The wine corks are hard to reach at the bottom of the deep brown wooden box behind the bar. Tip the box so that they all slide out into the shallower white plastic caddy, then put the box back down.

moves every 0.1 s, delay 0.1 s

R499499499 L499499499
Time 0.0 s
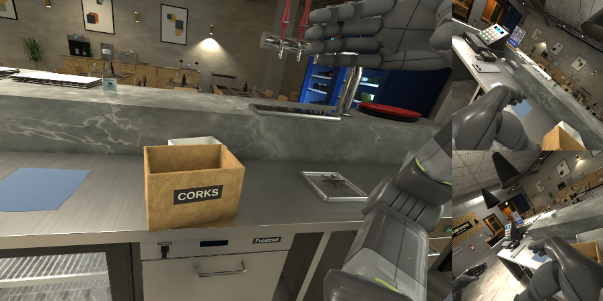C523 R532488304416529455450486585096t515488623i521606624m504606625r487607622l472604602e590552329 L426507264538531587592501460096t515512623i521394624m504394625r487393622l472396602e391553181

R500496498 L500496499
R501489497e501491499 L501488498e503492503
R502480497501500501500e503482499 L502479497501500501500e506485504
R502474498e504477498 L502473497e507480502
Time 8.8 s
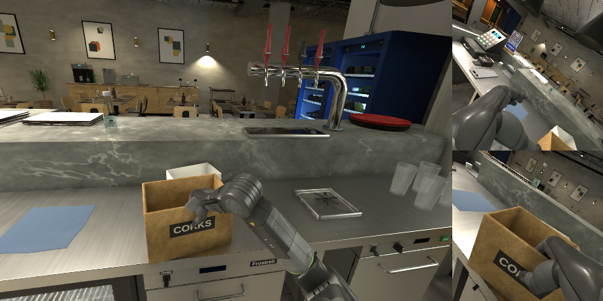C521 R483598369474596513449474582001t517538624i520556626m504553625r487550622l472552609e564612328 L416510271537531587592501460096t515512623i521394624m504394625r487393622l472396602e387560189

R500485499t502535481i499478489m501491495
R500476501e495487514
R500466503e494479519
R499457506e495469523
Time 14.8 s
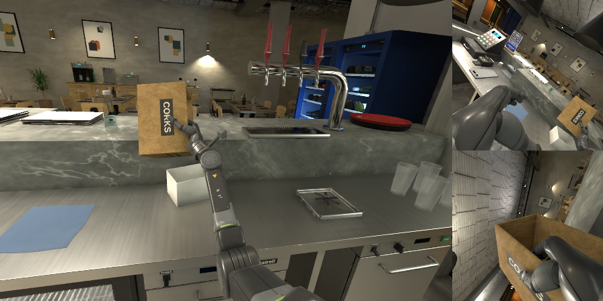C521 R456539428413452507513491599003t516538624i519559626m505552625r488545619l472552609e514607338 L416509270537531587592501460096t515512623i521394624m504394625r487393622l472396602e388560188

hold
hold
R500495496502499502500
hold
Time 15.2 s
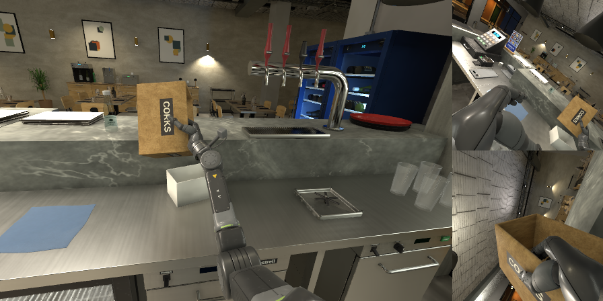C521 R456539428413452507512491599003t516538624i519559626m505552625r488545619l472552609e514607338 L416509270537531587592501460096t515512623i521394624m504394625r487393622l472396602e388560188

R501496496502500502500
R503502495502500506500
R504508495501500510500
R504512496500500512500
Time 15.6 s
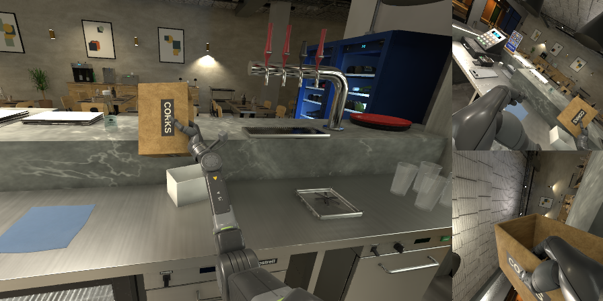C521 R457540427415447506512492599003t516538624i519559626m505553625r488545619l472552609e514608337 L416509270537531587592501460096t515512623i521394624m504394625r487393622l472396602e388560188

R506511497500500514500
R506510497500500514500
R506507496499500514500
R507503496499500514500
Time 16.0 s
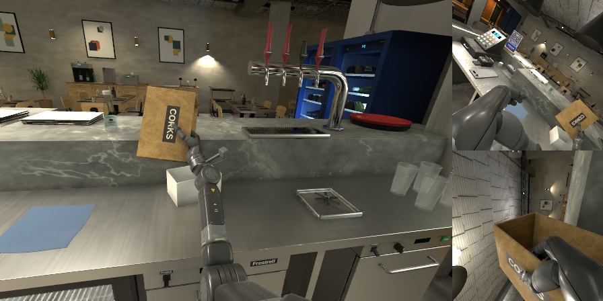C521 R459546428426433509514498599003t515538624i519559626m504553625r488545619l472552609e506613331 L416510270537531587592501460096t515512623i521394624m504394625r487393622l472396602e388560188

R509499497500500515500i499471486
R512498497500500515500
R516497498500500514500i499473487m500495498
R519497499500500514500
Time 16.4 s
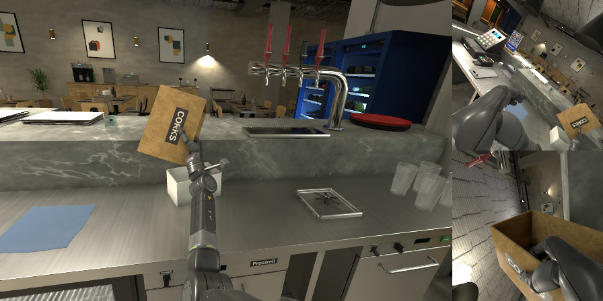C521 R465548428441420512514504599003t515538624i521559626m505554625r488546619l472551609e497613326 L417509270537531587592501460096t515512623i521394624m504394625r487393622l472396602e388560188

R519496500500499514500
R519497501499499514500
R519497501499500515500
R519499500500500515500
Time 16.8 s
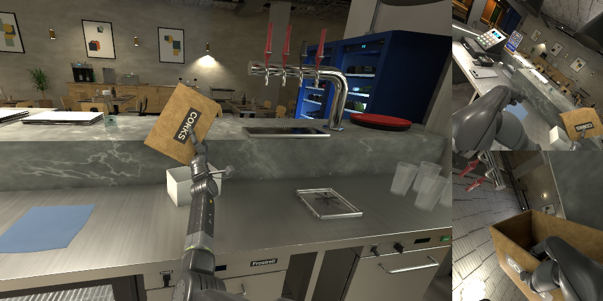C521 R473548429457411515512510599003t515538624i521560626m504554625r488546619l472551609e492612324 L417509270537531587592501460096t515512623i521394624m504394625r487393622l472396602e388560188

R518499500500500514500
R516499501500500512500
R513500501500500510500
R507498499501500507500
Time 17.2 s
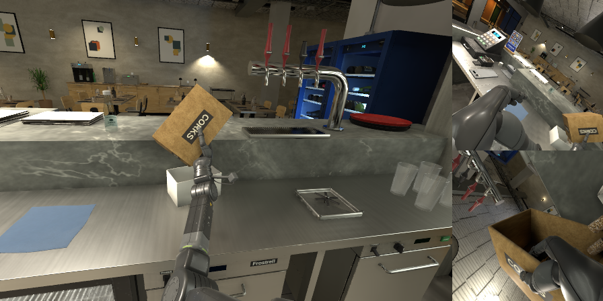C521 R482550431474405518510516598003t515539624i521560626m504554625r488546619l472551609e488609322 L417509270537531587592501460096t515512623i521394624m504394625r487393622l472396602e388560188

hold
R500495497t495533483i498473488r501498499
hold
hold
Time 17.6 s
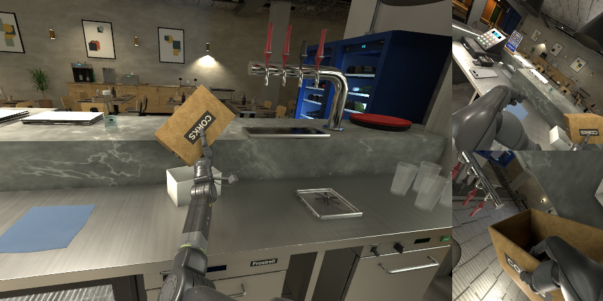C521 R482550431476405518510516598003t515539624i521560626m504554625r488546619l472551609e487609322 L417509270537531587592501460096t515512623i521394624m504394625r487393622l472396602e388560188

Rt495532483i499470486
R501496499
hold
hold
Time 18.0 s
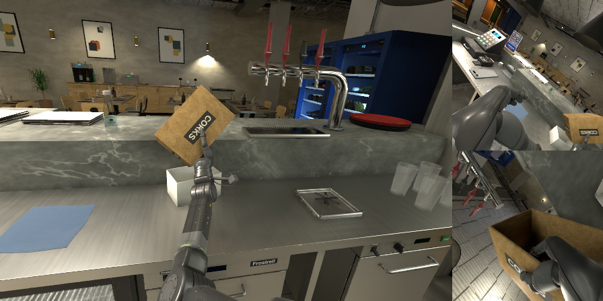C521 R482550431476405518510516598003t514539624i520560626m504554625r489547619l472551609e487609322 L417509270537531587592501460096t515512623i521394624m504394625r487393622l472396602e388560188

hold
hold
hold
R501495497502499501500
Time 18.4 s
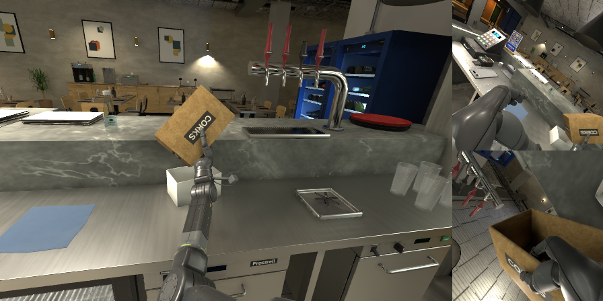C521 R482550431476405518510516598003t514539624i520560626m504554625r489547619l472551609e487609322 L417509270537531587592501460096t515512623i521394624m504394625r487393622l472396602e388560188

R503491494503497497500
R504487490504495493500
R506483487506493489500
R506481484507492486500
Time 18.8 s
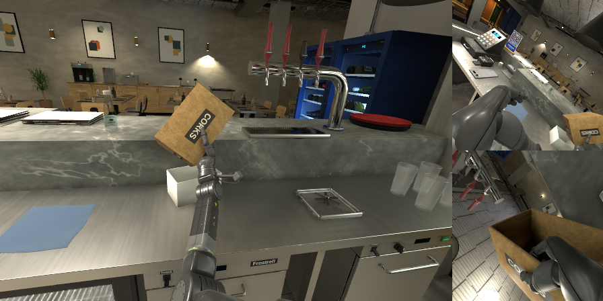C521 R483548429468407515506514599003t514539624i520560626m504554625r489547619l472551609e492612323 L417510270537531587592501460096t515512623i521394624m504394625r487393622l472396602e388560188

R506480482507492484500
R505481481507493484500
R505482481508494484500
R505483481509495484500
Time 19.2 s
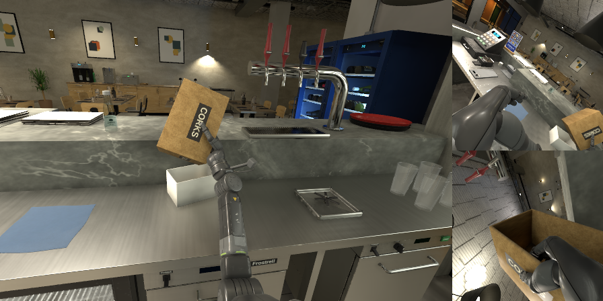C521 R484542422444417503497506600003t514539624i520560626m504554625r489546619l472551609e515620328 L416509270537531587592502460096t515512623i521394624m504394625r487393622l472396602e388560188

R505484481510496484500
R505486481510497484500
R505488481510498484500
R505489481510499484500
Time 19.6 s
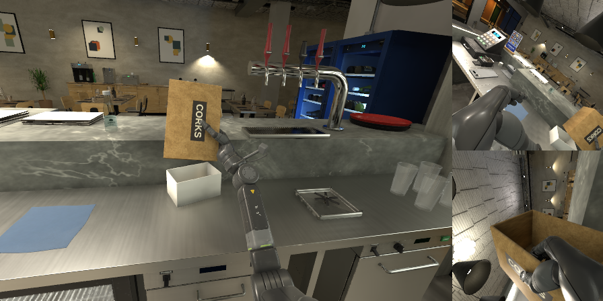C521 R484538414425435491491496600003t515538624i520560626m504554625r489546619l472551609e534618332 L416509270537531587592501460096t515512623i521394624m504394625r487393622l472396602e388560188

R505490481510499484500
R504492482509498484500t496532483i499471486m500496499
R503494482508498483500
R503496482507499483500
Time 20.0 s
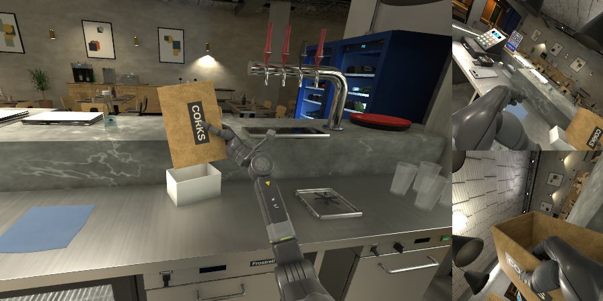C521 R485537407411458482486487598003t515538624i520559626m504553625r489545619l472551609e549612334 L416509270537531587592501460096t515512623i521394624m504394625r487393622l472396602e387560188

R503498481507499483500t496533483i499472487r500501501
R503500482506499483500
R503502483505500483500
R502503482506501482500
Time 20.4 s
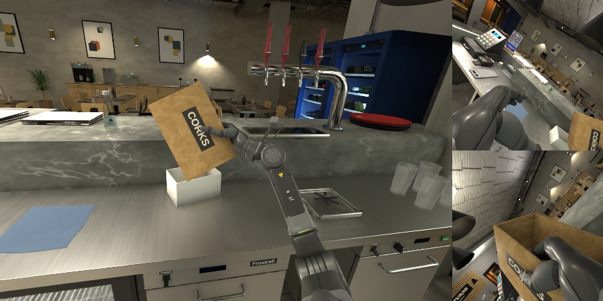C521 R486539400403485479481485597003t515538624i520560626m504553625r489546620l472551609e561605335 L416509270537531587592501460096t515512623i521394624m504394625r487393622l472396602e387560188

R501505483506501482500
R501506483506501482500
R501509484506501483500
R500510484507500483500
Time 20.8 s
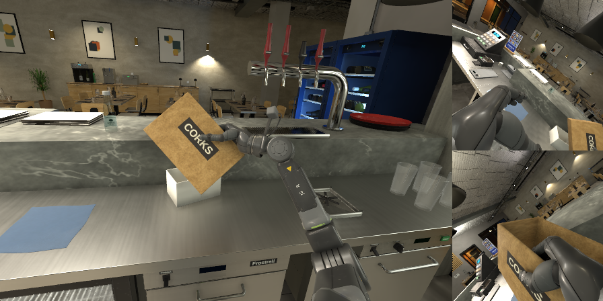C521 R487544394403514481479485596003t516538624i519560627m504552625r489546620l472552609e569599334 L416509270537531587592501460096t515512623i521394624m504394625r487393622l472396602e387560188

R500512485508500483500
R499513485509500482500
R499515485509499483500t493533482i500471486m500500499r500499500
R498515486510499484500
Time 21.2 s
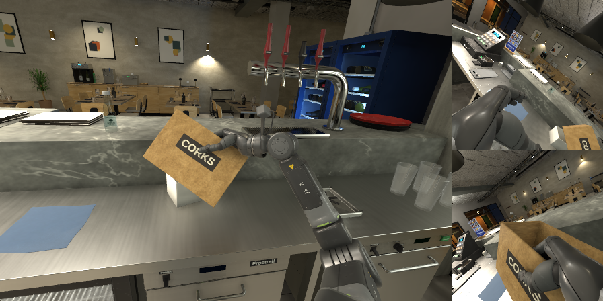C521 R487552388410541483474482595002t518538624i519560627m504551625r489546620l472552609e573595334 L416509270537531587592501460096t515512623i521394624m504394625r487393622l472396602e387560188

R498516487511498484500
R498517487512498484500
R498518487513498484500
R497518487513497485500t494532483i499469485m500498500r500499499
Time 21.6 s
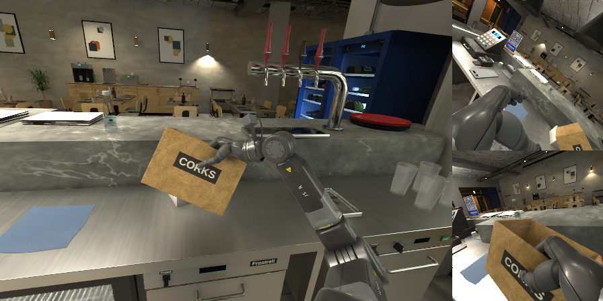C521 R486561383424564489467476591002t515539624i520560627m504553625r489546620l472552609e575593333 L416509270537531587592501460096t515512623i521394624m504394625r487393622l472396602e387560188

R497519487512497485500
R497519488512497485500
R497519488513497484500i498472486
R497518488513497486500
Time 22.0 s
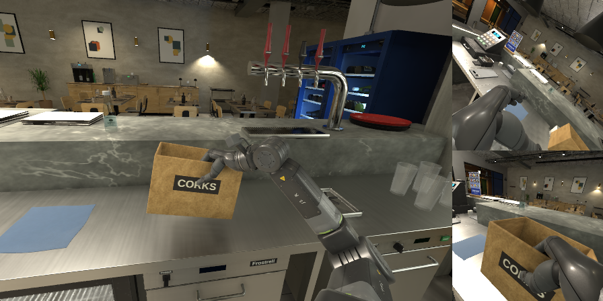C521 R485572379441581498456471585002t515538624i521559626m504553626r488547620l472552609e577592332 L416509270537531587592501460096t515512623i521394624m504394625r487393622l472396602e387560188

R497515490511497489500
R498511492509497491500
R499504495i497474487m501497498r501494497
hold
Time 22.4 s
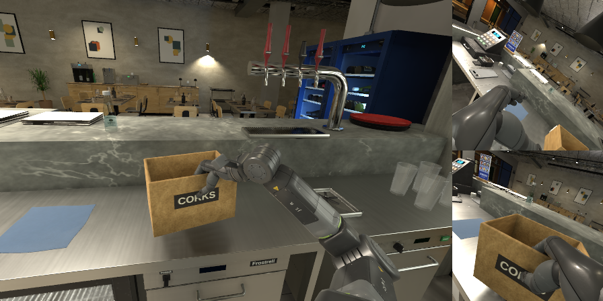C521 R485579376456589507447468579003t513537624i522557626m504554626r488550622l472552609e579591332 L416509270537531587592501460096t515512623i521394624m504394625r487393622l472396602e387560189

Rt498533483i497476488r501492496l501498499
hold
hold
R500496498502500500500i498475487r502491495
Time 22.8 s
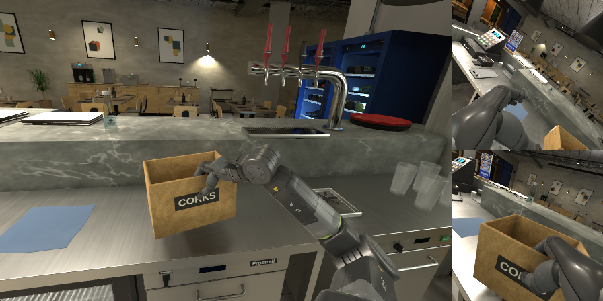C521 R485579376455589506448468579003t513537624i521557626m504554626r487549621l472550609e579591332 L416509270537531587592502460096t515512623i521394624m504394625r487393622l472396602e387560189

R499504497502501501500t499533483l499500500
R497517494501502504500
R496527493501502504500
R496529494501501503500i498475488m500497499l501500500
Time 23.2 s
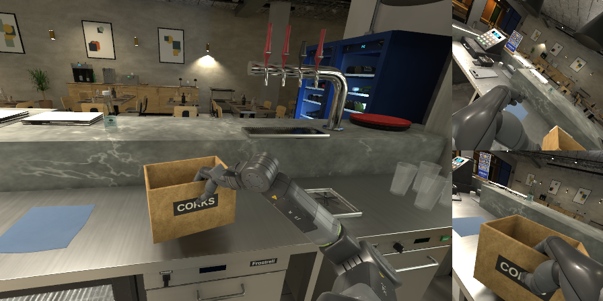C521 R484585375454588507450468580003t513537624i521556625m504553625r487549621l472550609e579594330 L416509270537531587592501460096t515512623i521394624m504394625r487393622l472396602e387560189

R497525496502501502500
R498518497
R499512497
R500507498t500534483i497476488
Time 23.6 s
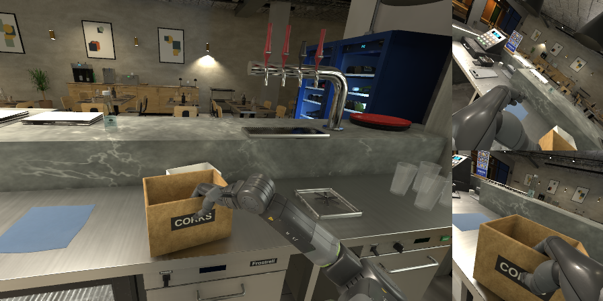C521 R482596374453588507451467581003t513537624i522556626m504553626r487549621l472550609e580601324 L416509270537531587592501460096t515512623i521394624m504394625r487393622l472396602e387560189

R501503498
hold
hold
hold
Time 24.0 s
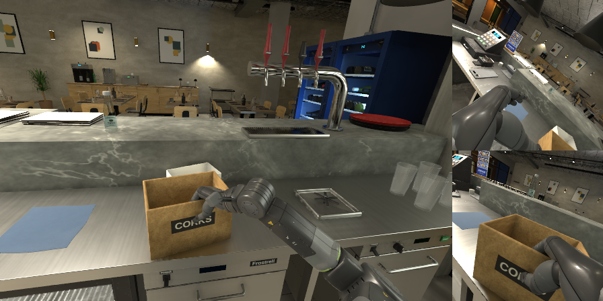C521 R483598374453588508451466581003t513537624i522556626m504553626r487549621l473550609e581603323 L416509271537531587592502460096t515512623i521394624m504394625r487393622l472396602e387560189

R499501499499500500500t499518493i498488495m500499499r501495498
R499500499t499500500i499500500m500499500r500499500
R500499499t500499500i500501500m500501500r500501500l500501500
Rt500498500i501501500m500502500r500502499l500502500
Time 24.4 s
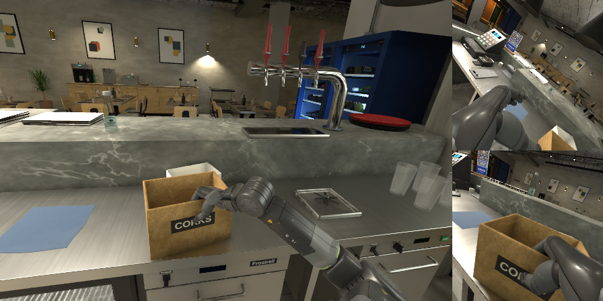C521 R483598374453588507451468581006t514535624i522558626m504554626r487550622l473550609e580602324 L416510271537531587592502460096t515512623i521394624m504394625r487393622l472396602e387560189

R500499499t500498500i501501500m500503500r500503500l500503500
R500497499t500498500i500502500m500503500r500503500l500504500
R500494498t500493500i500508499m500510500r501508499l499510500
R499490498t501489500i499514499m500513500r501514500l499518501
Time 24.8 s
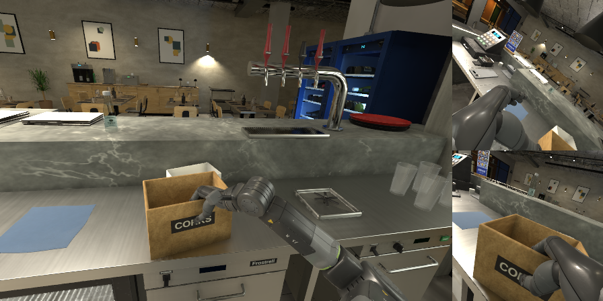C521 R483597374453588507451468581011t514533624i523560626m504557626r487553622l473554608e581602324 L416509271537531587592502460096t515512623i521394624m504394625r487393622l472396602e387560189

R499483499t501485500i499516499m500513499r500517500l500520501
R499476500t501483500i499516500m500515500r500518501l500520501
R499466499t501482500i499516500m500516500r500520501l499520500
R500459499t500482500i499517500m500518500r500523500l500519498
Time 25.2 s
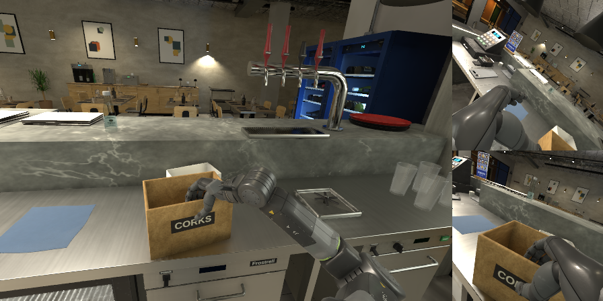C521 R483590374453588507451467581046t515516625i522579625m504575626r488573622l472578610e580599327 L416509271537531587592502460096t515512623i521394624m504394625r487393622l472396602e387560189

R500454498502502500500m500516500r500516500l501513497
R500454497503504500500r500510499
R500454496503505501500i500502500
R500456497503505501500
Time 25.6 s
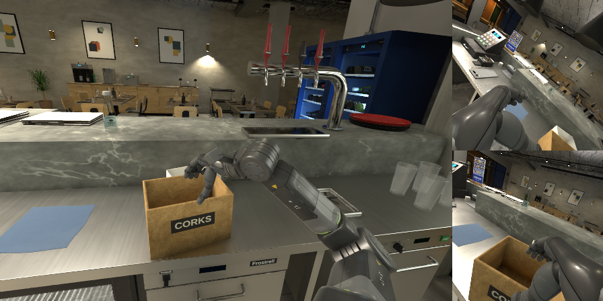C521 R483570373453587511454465582077t514501625i521593625m504593626r488593622l472594607e578588334 L416509271537531587592502460096t515512623i521394624m504394625r487393622l472396602e387560189

R500462496503505501500
R500471496503504500500
R500484497502502500500
hold
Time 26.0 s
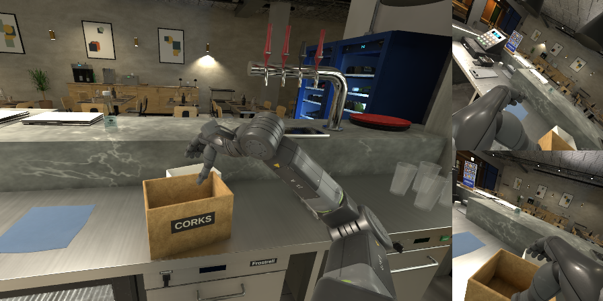C521 R483556372453586518460461583078t514500625i521593625m504593626r488594621l472595607e576576339 L416509271537531587592502460096t515512623i521394624m504394625r487393622l472396602e387560189

R500498499
hold
hold
hold
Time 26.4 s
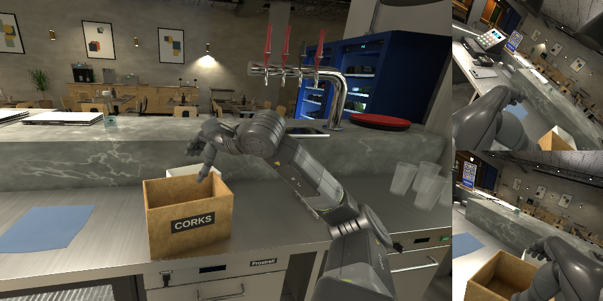C521 R483556372453586518460461583078t514500625i521593625m504593626r488594621l472595607e576575339 L416509271537531587592502460096t515512623i521394624m504394625r487393622l472396602e387560189

R499500500
R498501501
hold
hold
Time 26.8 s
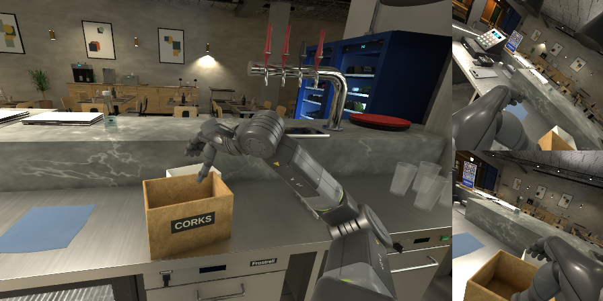C521 R483556373453586518460461583078t514500625i521593625m504593626r488594621l472595607e576575339 L416509271537531587592502460096t515512623i521394624m504394625r487393622l472396602e387560189

hold
hold
hold
hold
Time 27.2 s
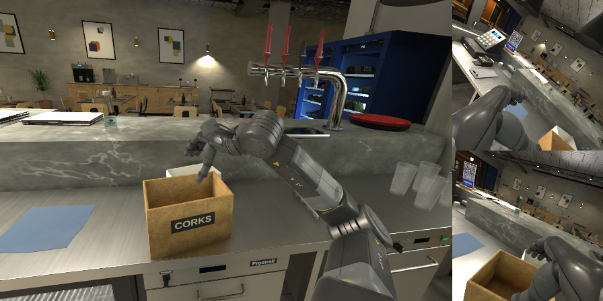C521 R483556373453586518460461583078t514500625i521593625m504593626r488594621l472595607e576575339 L416509271537531587592502460096t515512623i521394624m504394625r487393622l472396602e387560189

hold
hold
hold
hold
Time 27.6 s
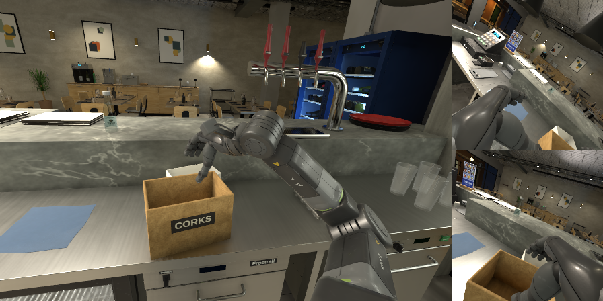C521 R483556373453586518460461583078t514500625i521593625m504593626r488594621l472595607e576575339 L416509271537531587592502460096t515512623i521394624m504394625r487393622l472396602e387560189

hold
hold
hold
hold
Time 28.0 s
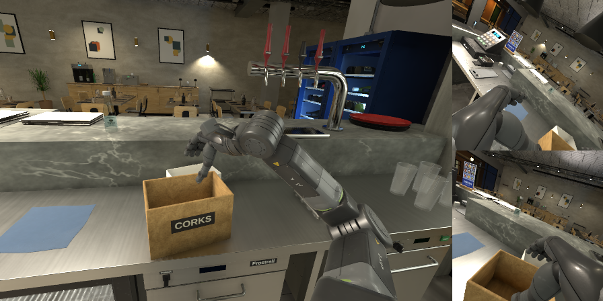C521 R483556373453586518460461583078t514500625i521593625m504593626r488594621l472595607e576575339 L416509271537531587592502460096t515512623i521394624m504394625r487393622l472396602e387560189

hold
hold
hold
hold
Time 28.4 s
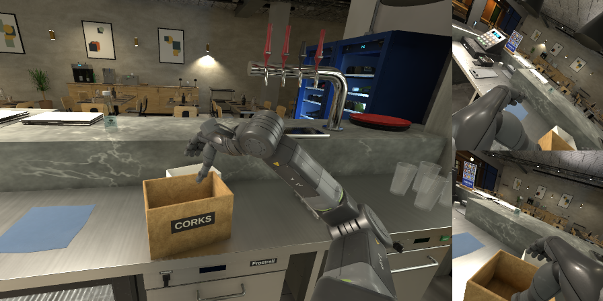C521 R483556373453586518460461583078t514500625i521593625m504593626r488594621l472595607e576575339 L416509271537531587592502460096t515512623i521394624m504394625r487393622l472396602e387560189

done
